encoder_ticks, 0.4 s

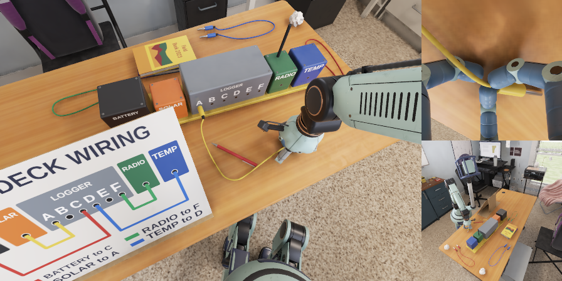R joints -16 -2 131 -10 35 47, 339 84 0, 5 -2 -100, 92 -40 5, 7, tips 0 -18 132, 8 1 126, -9 1 126. Torso joints 24. Base. Head 17 66. Camera 79 227 524, 38 12 -92, 30 -96 0
1864,2027,3541,1936,2447,2584,7,0,-18,132,8,1,126,-9,1,126,24,0,0,2048,2244,2802

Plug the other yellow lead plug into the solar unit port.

1859,1981,3517,1948,2516,2572,4,0,-18,133,-7,0,115,6,1,115,24,0,0,2048,2244,2802
